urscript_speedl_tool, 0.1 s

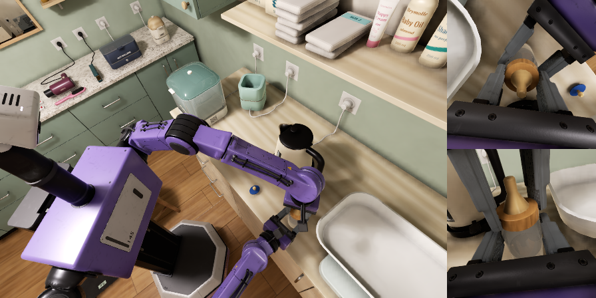R 118 794 254, 75 17 64, 65 0 -76, 55. L 118 757 254, 0 100 0, -93 0 37, 50. Camera 878, -14 81 57, 98 18 0

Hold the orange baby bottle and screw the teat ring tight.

speedl(in_tool([0.000, 0.000, 0.000, 0.00, 0.00, 0.00]), a=5) # right
rq_move(132) # right
speedl(in_tool([0.000, 0.000, 0.000, 0.04, 0.00, -0.01]), a=5) # left
rq_move(147) # left
